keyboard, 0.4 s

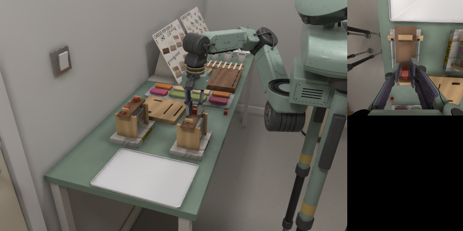R 76 540 1007, 0 100 -1, -95 1 33, 23. Base. Camera 694, 0 49 87, 100 0 0

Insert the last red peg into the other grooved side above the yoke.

> a16 s1
